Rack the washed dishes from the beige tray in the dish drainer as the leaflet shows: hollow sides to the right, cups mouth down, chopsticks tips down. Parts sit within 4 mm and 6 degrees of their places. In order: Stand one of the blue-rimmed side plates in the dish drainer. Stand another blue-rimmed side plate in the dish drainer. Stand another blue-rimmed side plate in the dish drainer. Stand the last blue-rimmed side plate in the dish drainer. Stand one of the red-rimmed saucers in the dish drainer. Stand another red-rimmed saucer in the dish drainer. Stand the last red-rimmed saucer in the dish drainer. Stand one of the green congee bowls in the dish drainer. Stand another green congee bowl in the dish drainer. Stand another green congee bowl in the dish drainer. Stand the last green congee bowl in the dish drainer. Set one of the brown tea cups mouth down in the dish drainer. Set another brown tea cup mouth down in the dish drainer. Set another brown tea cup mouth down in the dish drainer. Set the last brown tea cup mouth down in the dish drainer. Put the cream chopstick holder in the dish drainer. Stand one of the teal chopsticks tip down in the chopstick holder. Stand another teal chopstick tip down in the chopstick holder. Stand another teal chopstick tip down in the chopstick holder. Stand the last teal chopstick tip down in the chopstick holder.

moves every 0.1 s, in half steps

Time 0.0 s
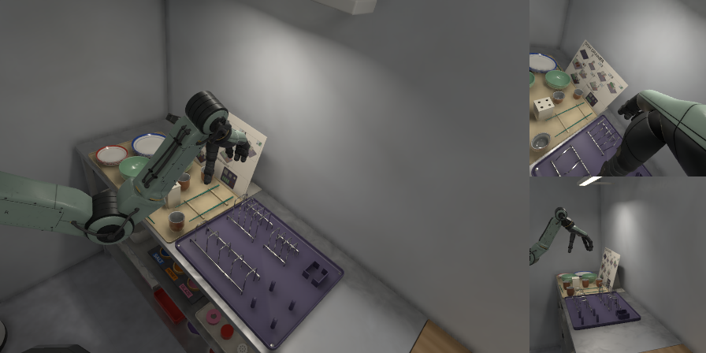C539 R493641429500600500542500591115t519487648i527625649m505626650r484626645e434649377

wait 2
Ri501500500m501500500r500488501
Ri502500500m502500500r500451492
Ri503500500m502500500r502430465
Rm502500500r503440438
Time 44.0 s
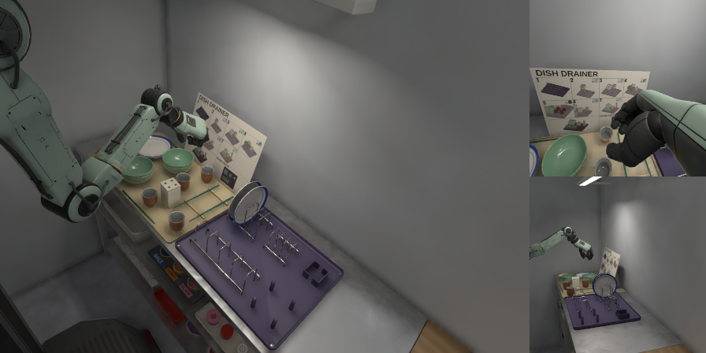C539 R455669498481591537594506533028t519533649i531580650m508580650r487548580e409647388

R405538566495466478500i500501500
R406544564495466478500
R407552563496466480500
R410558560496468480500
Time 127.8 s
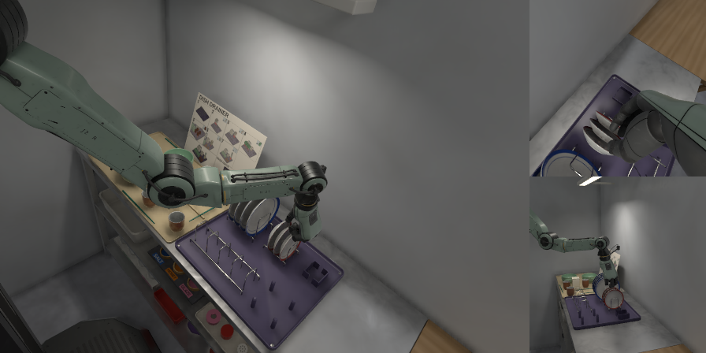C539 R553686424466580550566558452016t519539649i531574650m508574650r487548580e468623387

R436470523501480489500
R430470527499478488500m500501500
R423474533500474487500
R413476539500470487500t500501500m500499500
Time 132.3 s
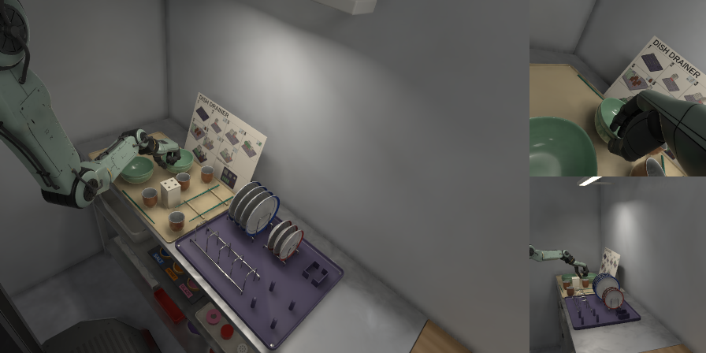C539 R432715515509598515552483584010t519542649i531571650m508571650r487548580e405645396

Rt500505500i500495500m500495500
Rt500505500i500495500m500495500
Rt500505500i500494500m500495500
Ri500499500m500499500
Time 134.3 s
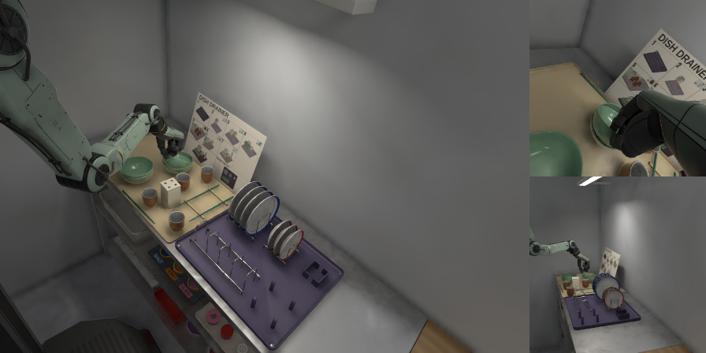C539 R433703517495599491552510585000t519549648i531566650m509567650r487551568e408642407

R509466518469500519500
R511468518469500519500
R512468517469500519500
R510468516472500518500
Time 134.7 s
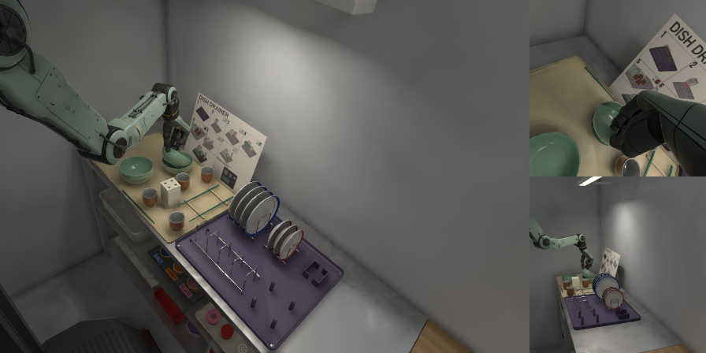C539 R435697519481593468549537579000t519549648i531566650m509567650r487551568e415632425

R508466512472500518500
R507466510470500517500
R509464500474502519500
R514458484482506520500
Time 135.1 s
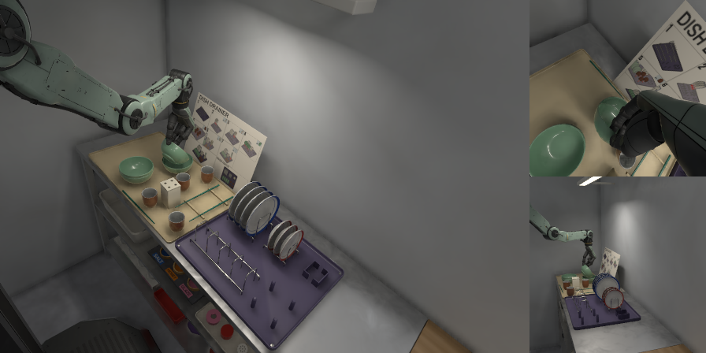C539 R436689519467581451543559568000t519549648i531566650m509567650r487551568e421618441

R521458470492512518500
R523464460502516514500
R525472452510516511500
R524474447512516512500
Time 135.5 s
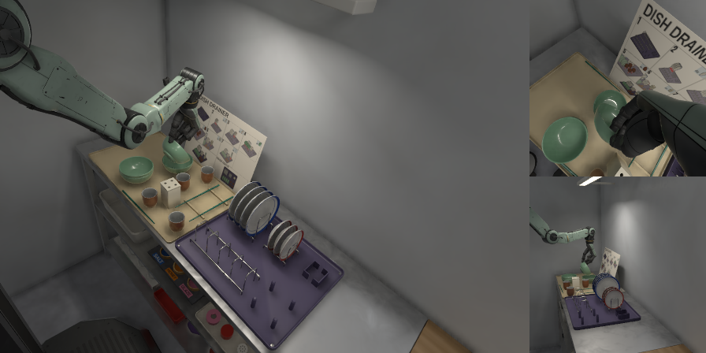C539 R440681510454578458544561566000t519549648i531566650m509566650r487551568e426623434

R526474439511520514500
R531476433513522515500
R533480429515522516500
R533482429514524518500
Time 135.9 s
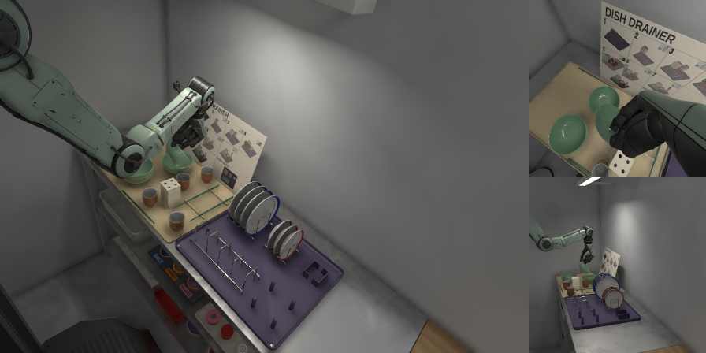C539 R447676497440576476548559565000t519549648i531566650m509566650r487551568e428634417

R535486424514524518500t501514495m499491496r499500499
R538490418516526518500
R539496412518528519500
R540500408518528519500
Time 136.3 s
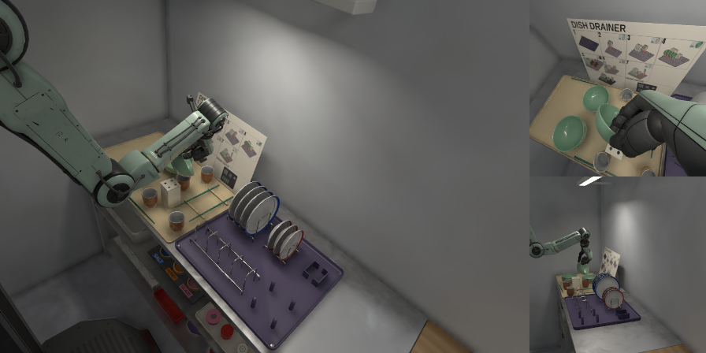C539 R455674479427569500554557562000t519549648i531566650m508566650r486551567e426641399

R540502408518528519500
R540504410518528519500
R540508410518526519500
R537512411518526519500
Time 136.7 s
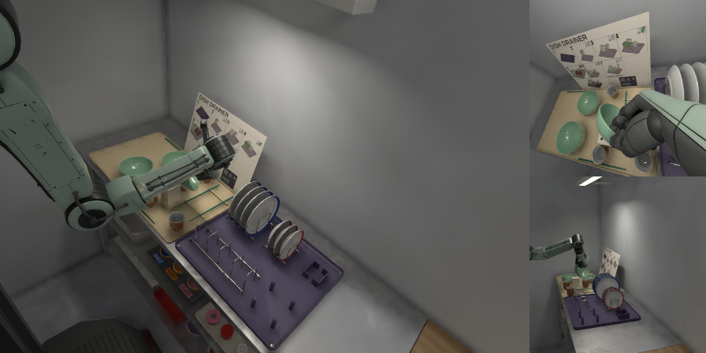C539 R464674460421555526559557558000t519549648i531566650m508565649r486551567e420646383

R537512411518528519500
R537512411518528519500
R537514411518528517500
R534514412518528517500
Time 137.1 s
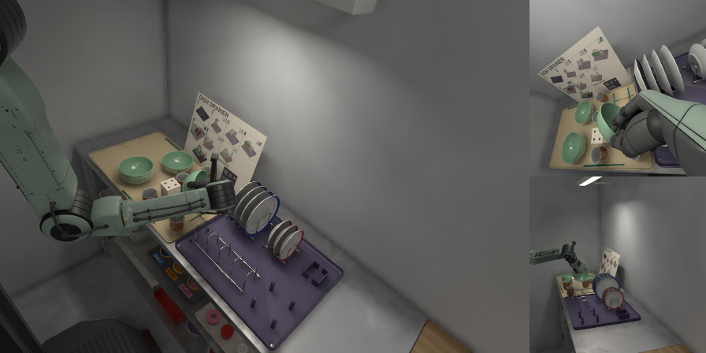C539 R472676441423539551563557552000t520548648i531567650m508565649r486551567e414647374

R533512416518526519500
R533510420518526519500
R530508426517526517500
R526506430517524517500
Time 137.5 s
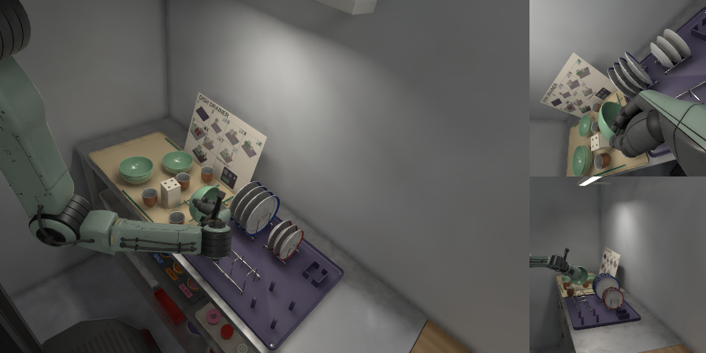C539 R480677424432520571566559546000t520548648i530567650m508565649r486551567e411648371

R520502443514518513500
R516502457511514510500
R509502476506508507500
R503500493
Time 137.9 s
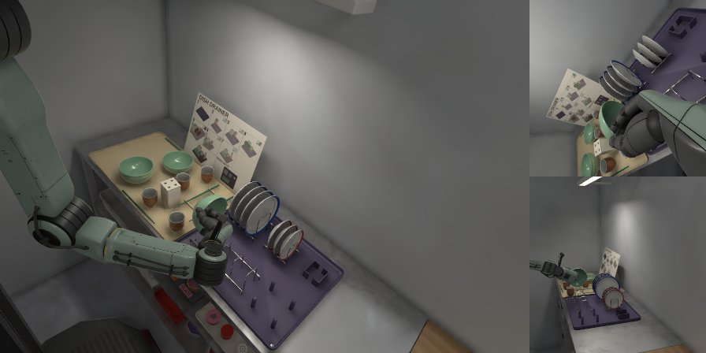C539 R483677416438511578566561544000t520548648i530567650m508564649r486551567e412648370

hold
hold
R497508505500508500500
R493518510499514502500t500515494m499494497
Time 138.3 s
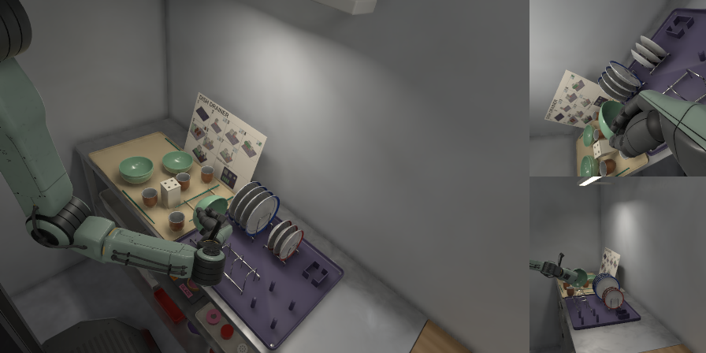C539 R483679417441511580568561541000t520548648i530567650m508564649r486551567e411648370

R493526510496512505500
R500530509492508507500
R507534508485504513500
R512536508476500518500
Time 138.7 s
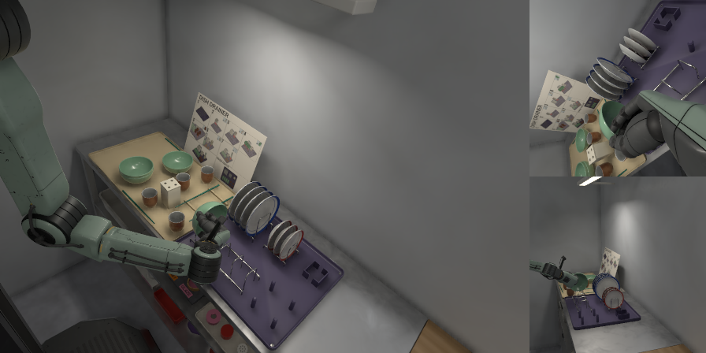C539 R483686419444514582564570532000t519548648i530566650m508564649r486551567e408648370

R515536511470500521500
R514536513468502522500
R509534513472502518500
R508528511479500512500
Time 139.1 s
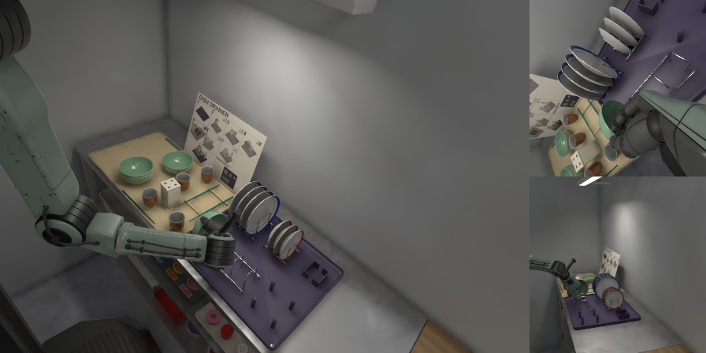C539 R486694422442522578552584515000t519548648i530566650m508565649r486551567e415647371

R506522507486500507500
R501518503492500503500
R500510500
hold
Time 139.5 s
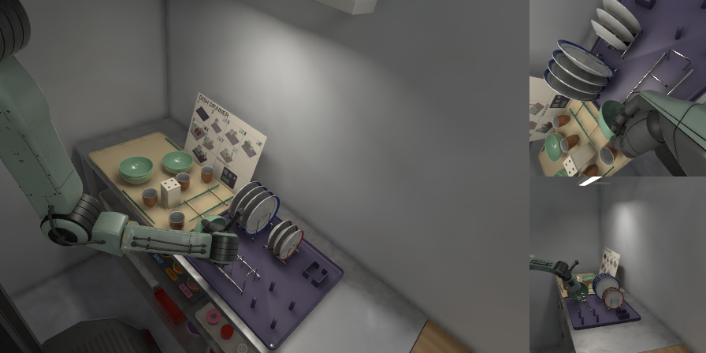C539 R486698423441525577550586510000t519548648i530566650m508565649r486551567e417647371

hold
Rt500511496i499493497m500496498
R500500500t500504499i500498499m500499499
Rt500499500i500501500m500501500
hold
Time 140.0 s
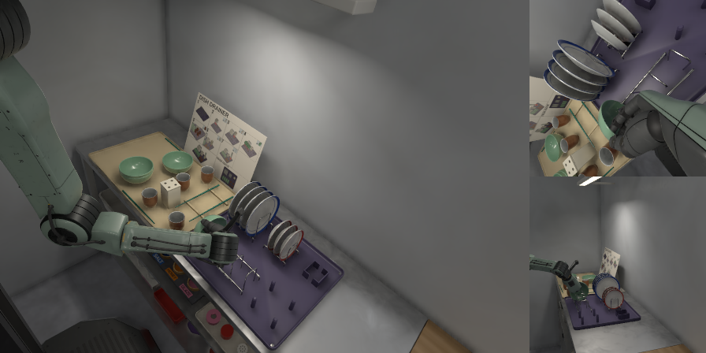C539 R486698423441525577550586510001t519547648i531568650m508566649r486551567e417647371

Rt500499500i500501500
Rt500499500m500501500
hold
Rt500496500i499503500m500504500
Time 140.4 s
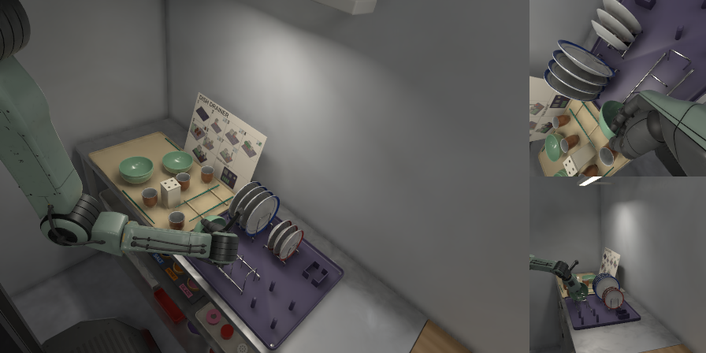C539 R486698423441525577550586510004t519545648i531570650m508567649r486551567e417647371

Rt500497500
Ri499503500m500502500
Rt500499500i500501500m500501500r500499503
Rt500499500m500501500r501498507
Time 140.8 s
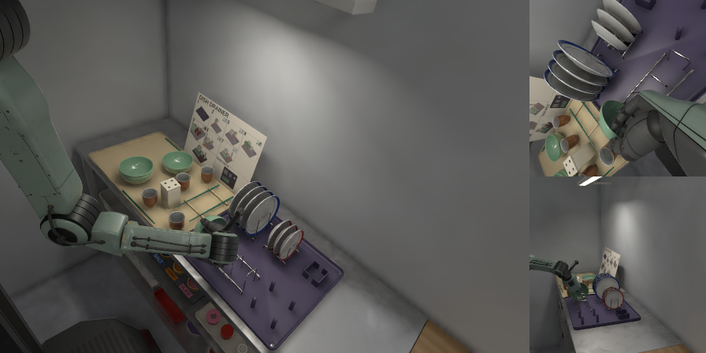C539 R486698423441525577550586510010t519543648i530573650m508570649r486551569e417647371

R501498498498502499500t500498500m500502500r501497508
R502498496496504498500t500497500r501498508
R503496495494504495500m500502500r500499505
R504494491492506489500i501501499r500500504
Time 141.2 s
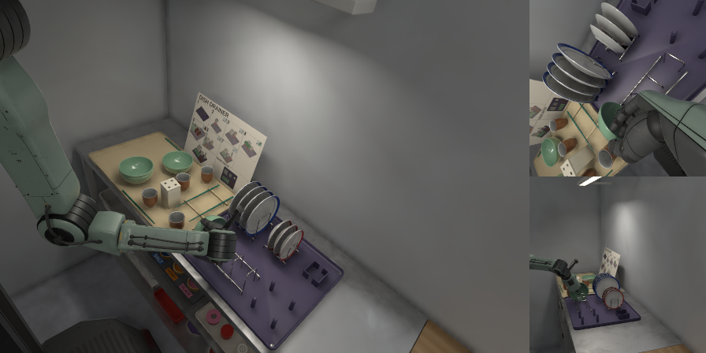C539 R487697422444530577553585506013t519540648i530572650m508573649r487548578e415647371

R506492487488508488500
R506484483483512485500
R505474480480512482500
R499470482483510483500
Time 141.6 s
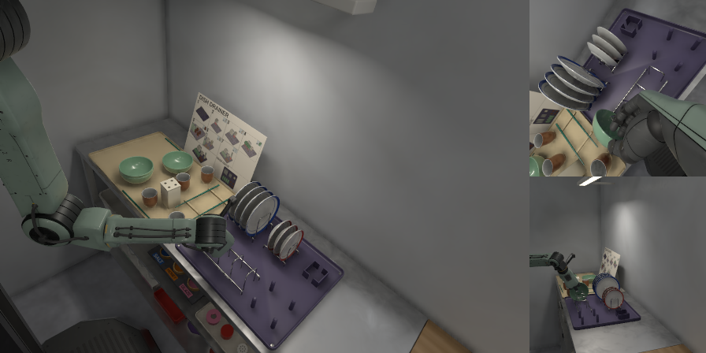C539 R489694417456547577563577490014t519540648i531573649m508573649r487548580e407648371

R495472487490508489500
R496484494496504494500
R499496497
hold
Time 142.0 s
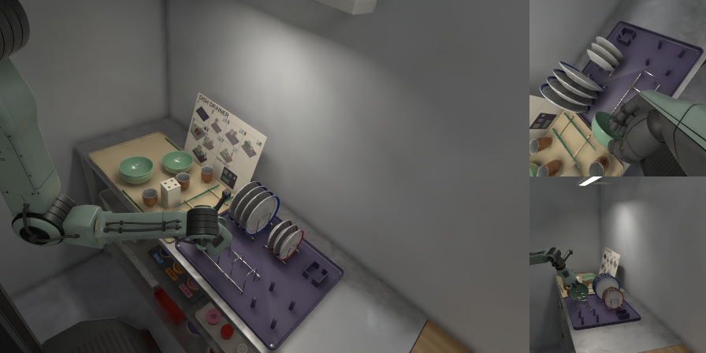C539 R488691416460551576566574486014t519539648i531573649m508573649r487548580e403648371

hold
R494482513498494495500t500499500
R485460528496490489500m500501500
R474442545496482485500
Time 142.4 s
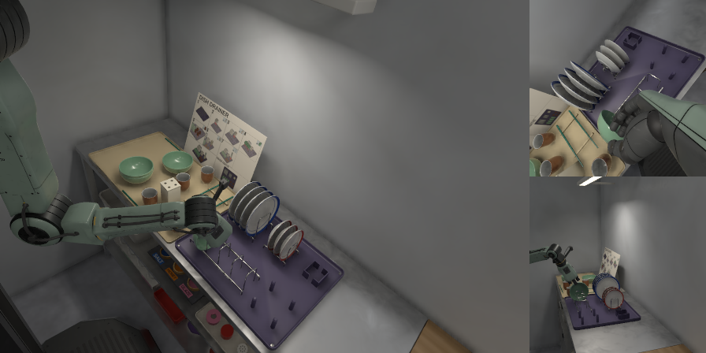C539 R486685420458555573571570488015t519539648i531573649m508574649r487548580e402648371

R467432562497476479500t500498500i500501500m500502500
R461434574495472473500
R458444580494470471500i500502500
R463464571496472476500
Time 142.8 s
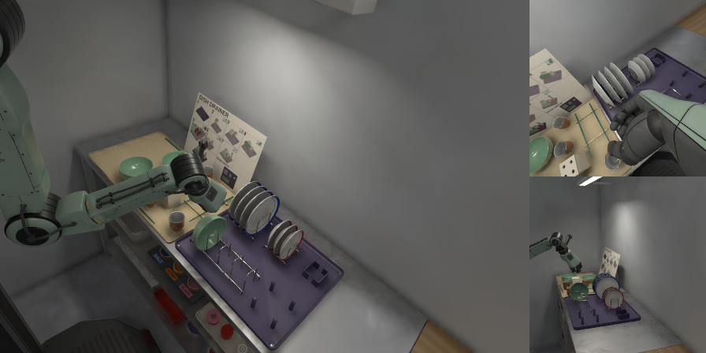C539 R477672436457567560585553502019t519537648i531575649m508575649r487548580e399648370

R466480559498476481500t501499500m500501500
R465492561499478479500
R463502569496476476500t500499500i500501500m500501500
R457512577495472473500
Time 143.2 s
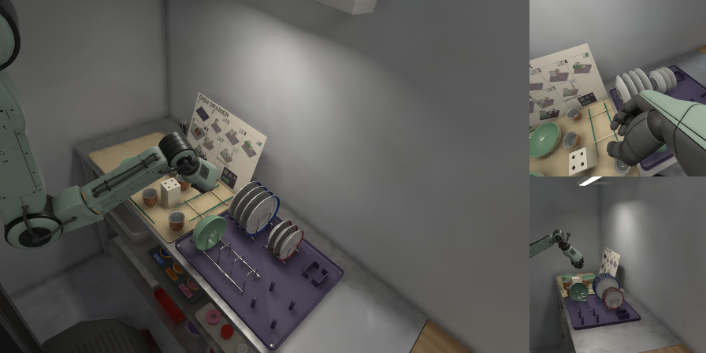C539 R469672450459577549591538516021t519536648i531576649m508576649r487548580e398648369

R455520583495470473500t500499500i500502500m500501500
R452532584495470473500
R451542585496470471500
R451548587496470470500
